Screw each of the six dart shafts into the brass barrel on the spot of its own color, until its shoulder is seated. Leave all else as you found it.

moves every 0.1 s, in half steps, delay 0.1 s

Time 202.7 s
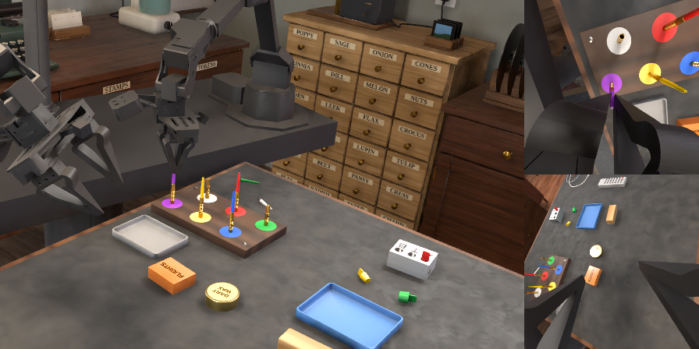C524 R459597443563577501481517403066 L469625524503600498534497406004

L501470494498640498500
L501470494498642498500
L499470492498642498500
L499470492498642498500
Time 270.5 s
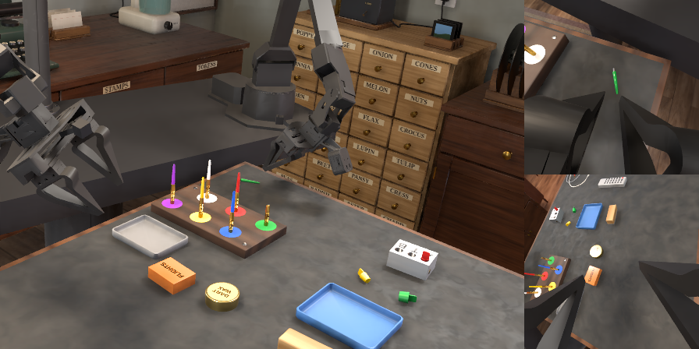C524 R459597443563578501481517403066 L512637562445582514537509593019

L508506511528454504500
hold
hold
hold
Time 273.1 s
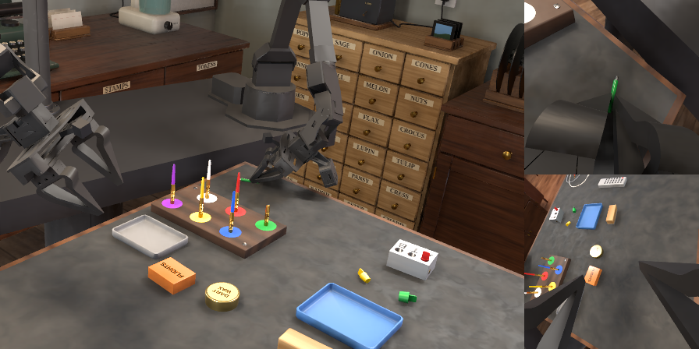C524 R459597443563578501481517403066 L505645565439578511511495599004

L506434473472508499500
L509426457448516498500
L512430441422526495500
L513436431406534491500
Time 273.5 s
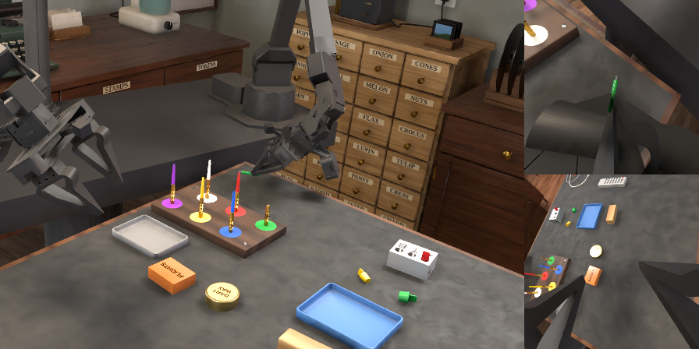C524 R459597443563578501481517403066 L505639562439579506516505599004

L513436423397540483500
L511436419397542475500
L512434415398544467500
L512434413399544459500
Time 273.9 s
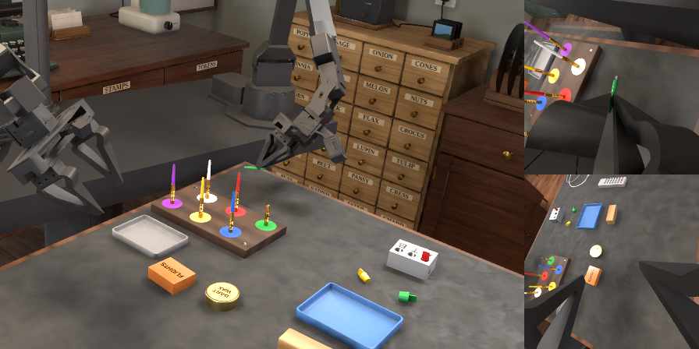C524 R459597443563578501481517403066 L507632552442578478541551576004

L513428409401546449500
L513426405404544442500
L513434407411544437500
L513444407418542432500
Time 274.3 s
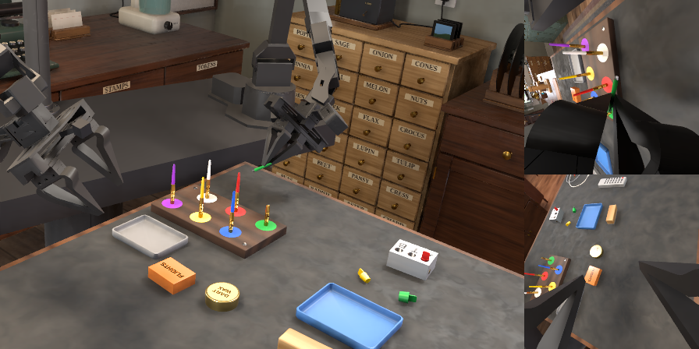C524 R459597443563578501481517403066 L509624538451572451572565524004

L515448405425540425500
L515452405434538422500
L514466415446530431500
L509476431462522445500
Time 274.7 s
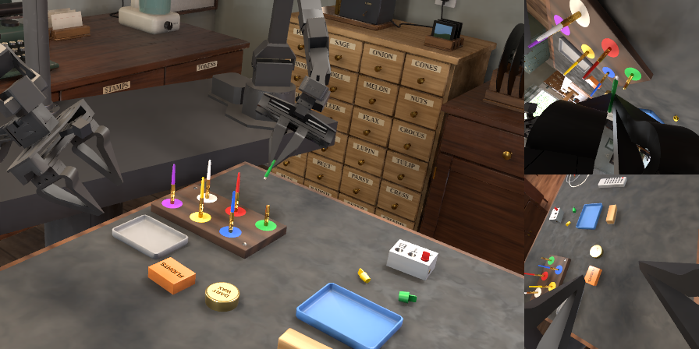C524 R459597443563577501481517403066 L511618525464565433593530479004

L508482453477512468500
hold
hold
hold
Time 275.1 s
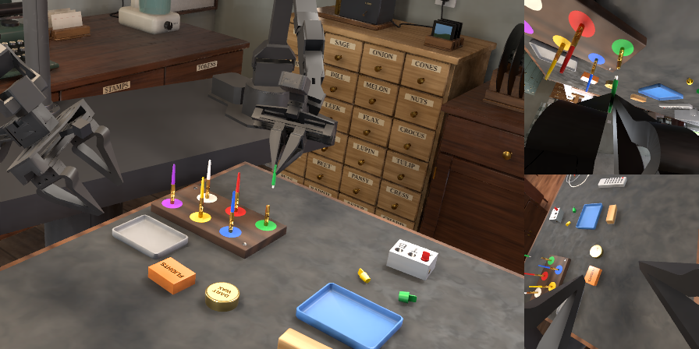C524 R459597443563578501481517403066 L512617517471561426594503466004

hold
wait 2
L498490475
L496496465496498497500
L493502458
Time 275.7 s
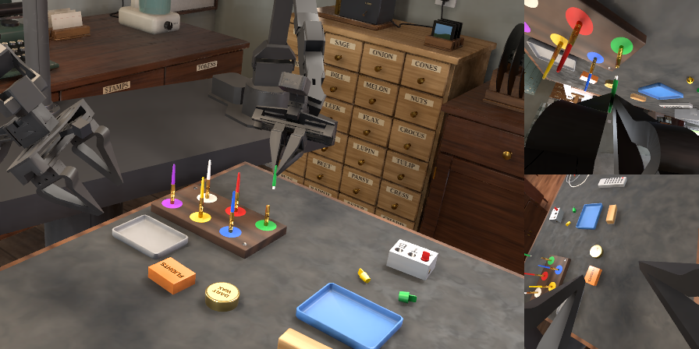C524 R459597443563578501481517403066 L512617516472561426594502466004

L492506464496498499500
L494512477498498500500
L496514489
L497508495500498502500
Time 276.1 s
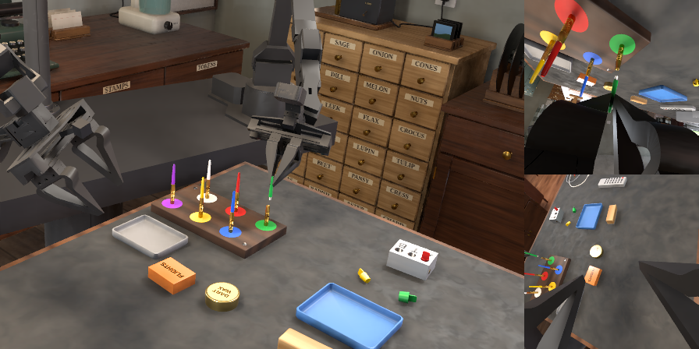C524 R459597443563578501481517403066 L510621513473562426594502467004

L499500496
hold
L498494498498500500500
hold
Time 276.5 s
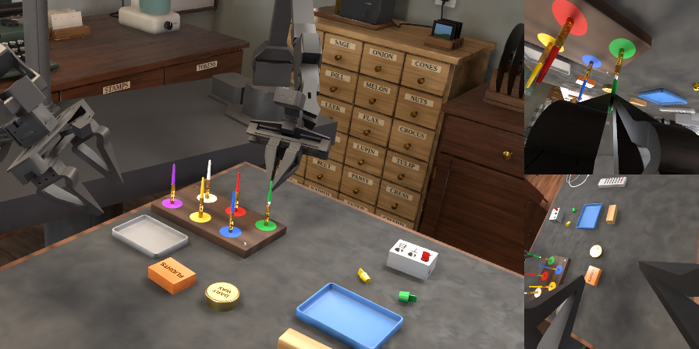C524 R459597443563578501481517403066 L510622512473562427594503467004

hold
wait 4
L499496496
L499500496
L500504498500500500500
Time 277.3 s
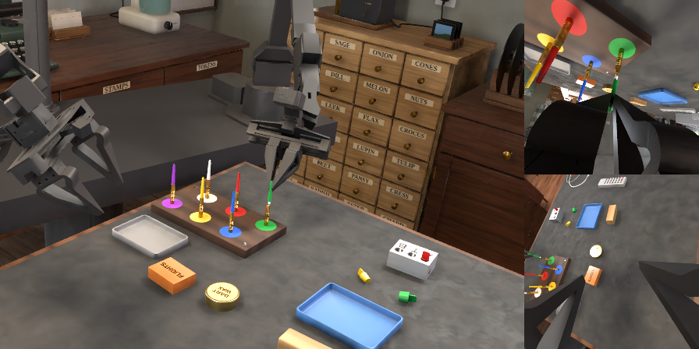C524 R459597443563578501481517403066 L510622512473562426594502467004

L500502498
hold
hold
L502498498
L502500500
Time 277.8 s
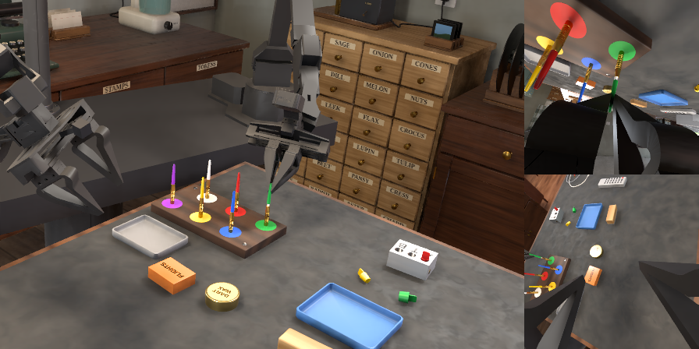C524 R459597443563578501481517403066 L510623512473562427594502467004

hold
hold
L502498498500510500500
L505496497498522500500
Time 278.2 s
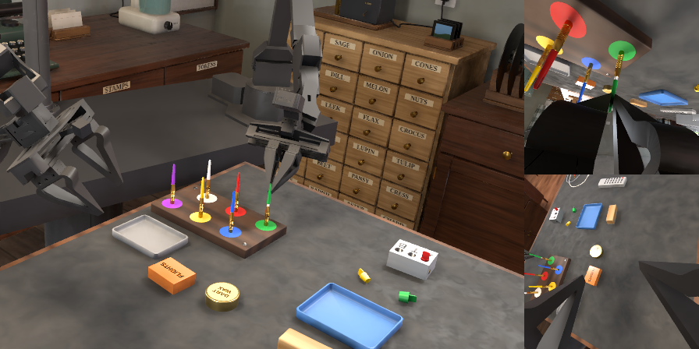C524 R459597443563578501481517403066 L510623512473562427594502467004

L505496497498534500500
L505494497498540500500
L505494497498544500500
L505494497498548500500
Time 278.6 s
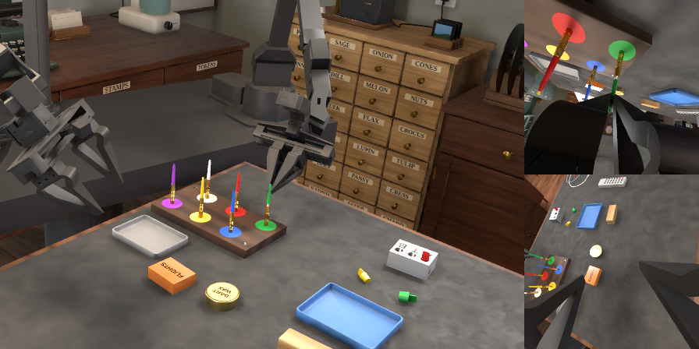C524 R459597443563578501481517403066 L510624513460562433587503451004

L505492497498552498500
L505492497496558497500
L507488497496572497500
L507484497494586497500
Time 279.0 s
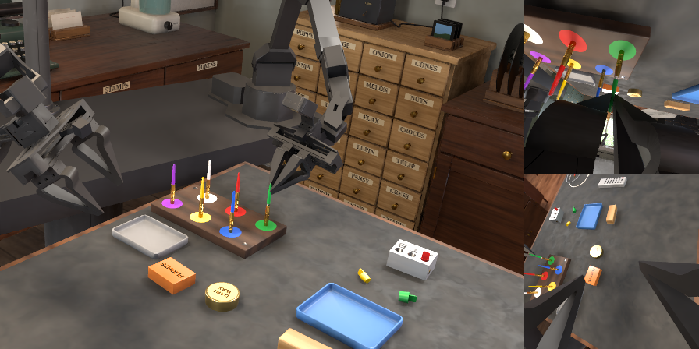C524 R459597443563577501481517403066 L510624513442562448569503427004

L507482497494598497500
L505480495492602499500
L503472492492604499500
L501464492490600498500
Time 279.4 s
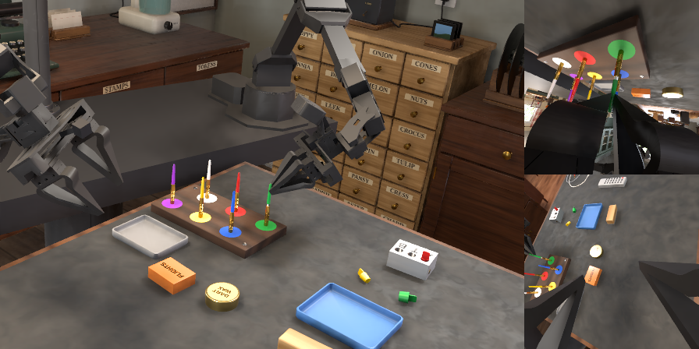C524 R459597443563577501481517403066 L511625514423562485522503403004

L501464492490572498500
L499462494488540500500
hold
hold
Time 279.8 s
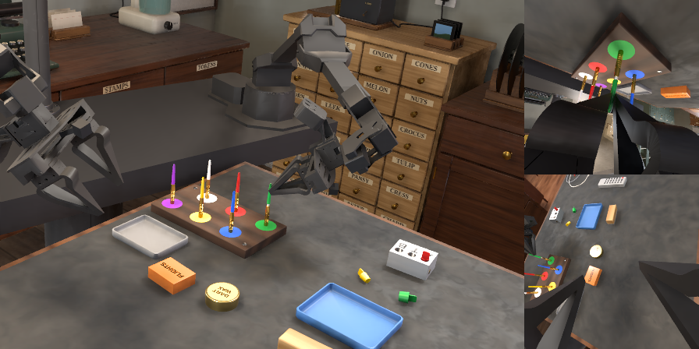C524 R459597443563577501481517403066 L511625514423563514485503401004

L497464491489504502516
hold
L499468492
hold
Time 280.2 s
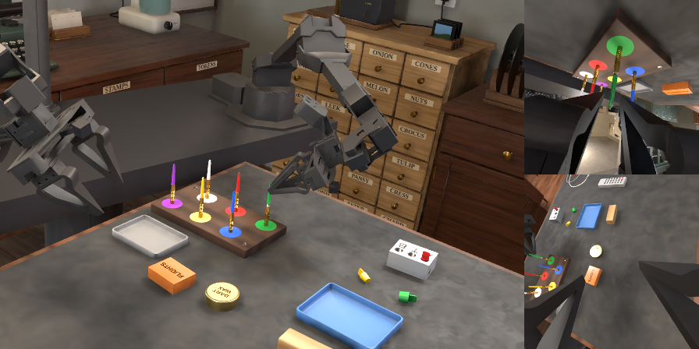C524 R459597443563577501481517403066 L511623514423562514484501401020

L499474494495496495500
L499474494495472471500
L499468494495444441500
L499454492495420418500
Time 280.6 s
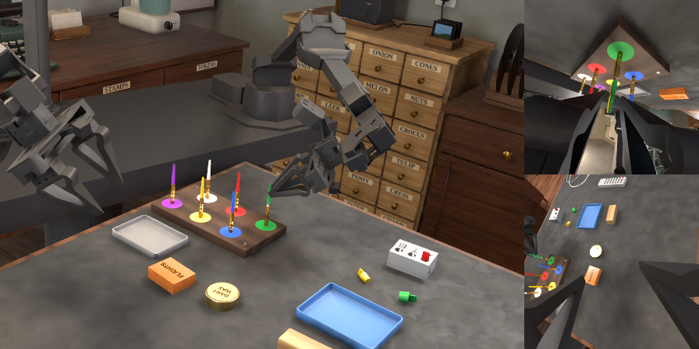C524 R459597443563578501481517403066 L512625514427567510491505400020

L495454491498406413500
L497464491505398422500
L502466488511392433500
L508472487517390446500
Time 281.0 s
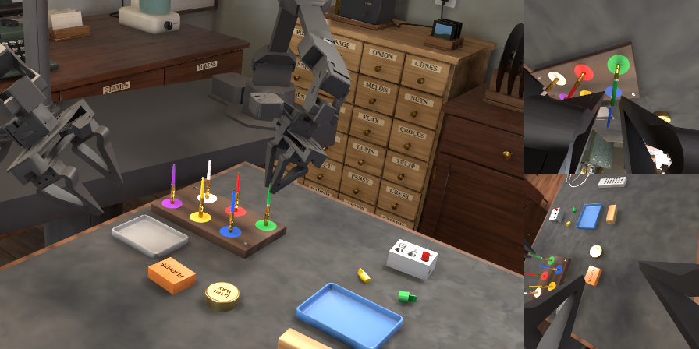C524 R459597443563577501481517403066 L511624513467593486548504412020

L510486491525388456500
L509488493526386468500
L507494495524382480500
L507492497518380489500
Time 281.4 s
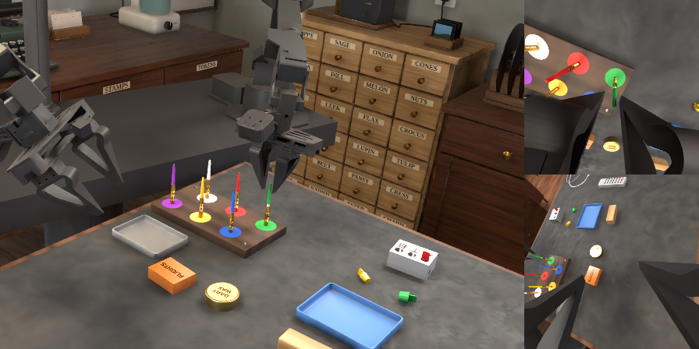C524 R459597443563577501481517403066 L511624513498600492593499462020

L505486495509378493500
L503476492500376498500
L499464492490374500500
L499460492486372502500
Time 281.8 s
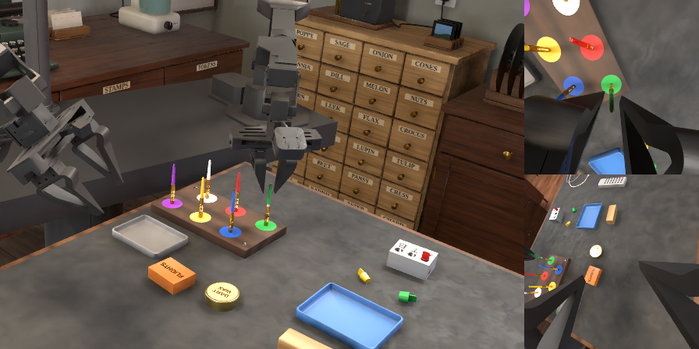C524 R459597443563577501481517403066 L512624513504600501594496535020

L499460492486372502500
L501460492485372504500
L501460492483372503500
L502460490483372503500
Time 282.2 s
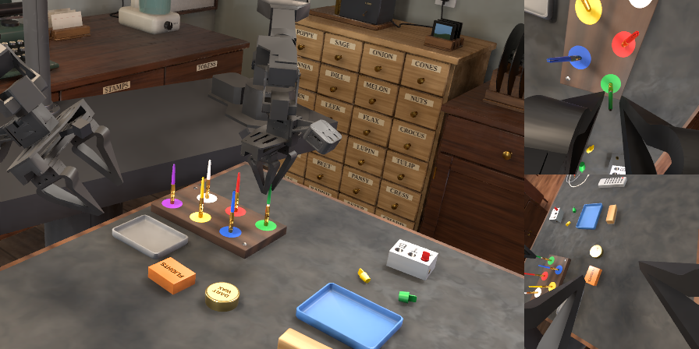C524 R459597443563577501481517403066 L512624513504600501544498590020

L504460490483372503500
L504458490485372504500
L503458492485372506500
L504458490485372506500
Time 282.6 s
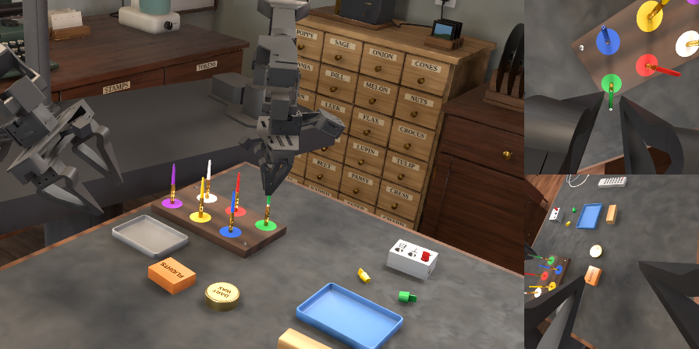C524 R459597443563577501481517403066 L512624513504600500469502595020

L504458490483372505496
L506460491485372504500
L505460493485372506500
L503460492485398504500
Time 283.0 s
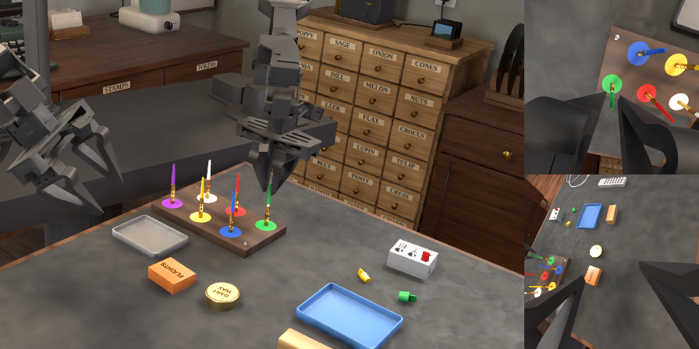C524 R459597443563577501481517403066 L513624512503600499412504547016

L503460492488440502500
hold
hold
hold
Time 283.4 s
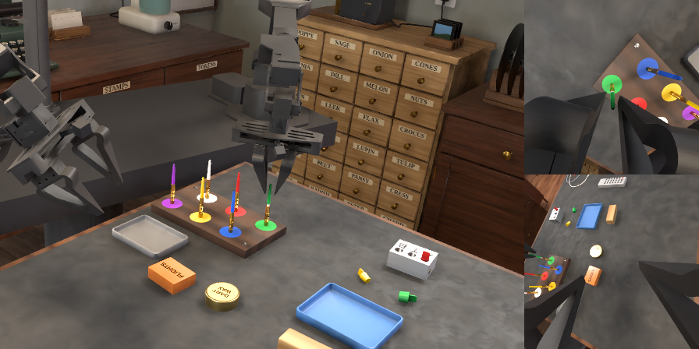C524 R459597443563577501481517403066 L513624512503600498401504513016

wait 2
L501460494492546499484
L503460494494594497500
L505460493495632495500
L507462493495640495500
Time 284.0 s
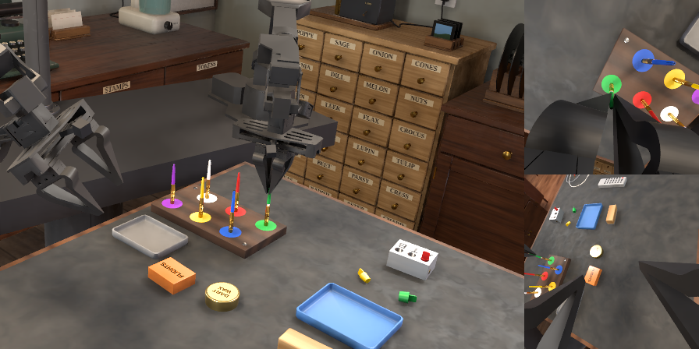C524 R459597443563578501481517403066 L512624512503600498411504545004

L507462493495642495500
L508462491495642495500
L508462491495642493500
L508462491495640493500
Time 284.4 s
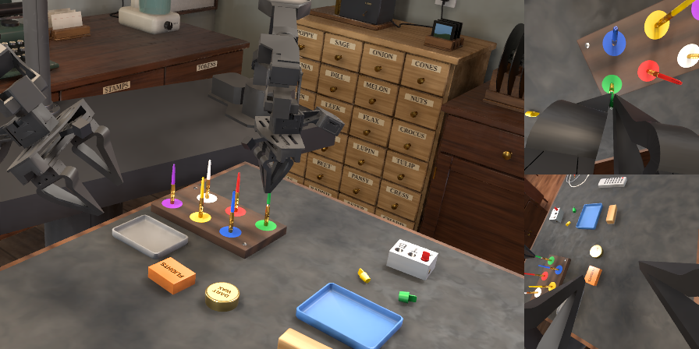C524 R459597443563577501481517403066 L512624513502600498476502597004

L508462491495640493500
L508464491495640493500
L508462489495642493500
L508462489495642495500
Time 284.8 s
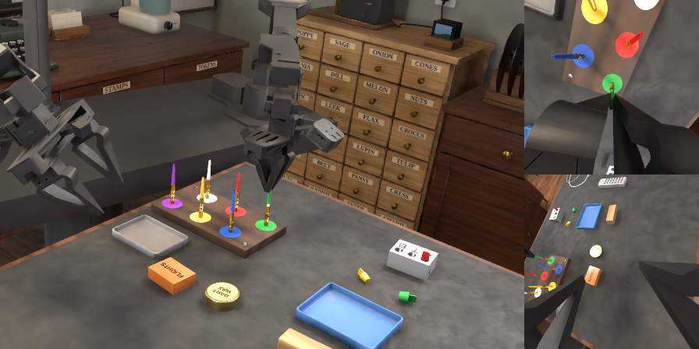C524 R459597443563577501481517403066 L512624513503600498557500582004

L508462489495642495500
L506462489495640495500
L506462489495640495500
L506464489495640495500
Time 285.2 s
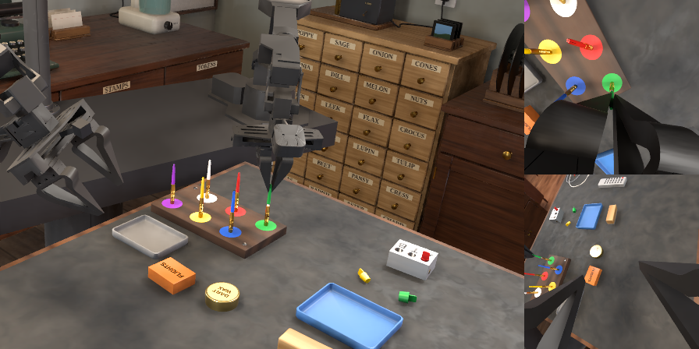C524 R459597443563577501481517403066 L512624513503600498599497510004

L506462489495642495500
L506462489495642495500
L504462488495642495500
L504462488495642495500
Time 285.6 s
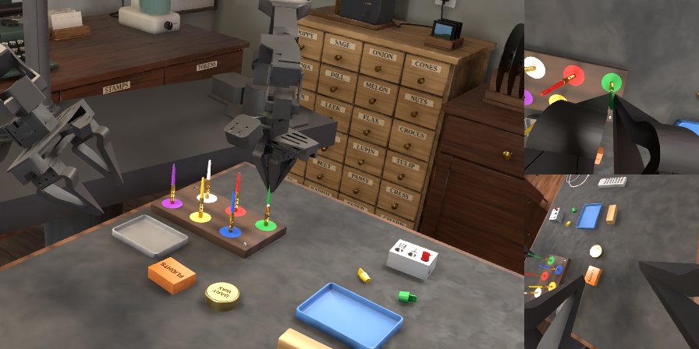C524 R459597443563577501481517403066 L513624513503600499572497431004

L504462488495640495500
L504462488495640495500
L504462488495642495500
L504462488495642495500
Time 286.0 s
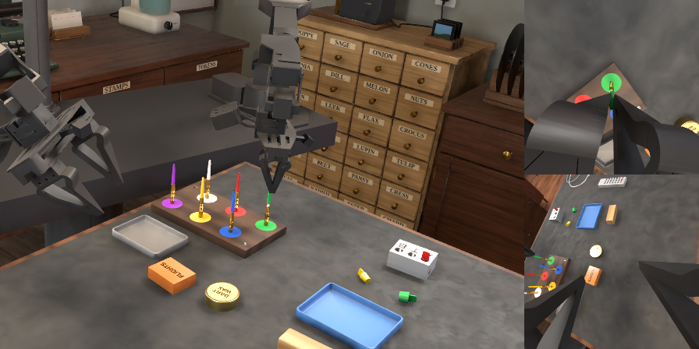C524 R459597443563577501481517403066 L513624513503600499496499400003

L504462488495642495500
L502460488495642495500
L502460488495642495500
L502460488495634495500
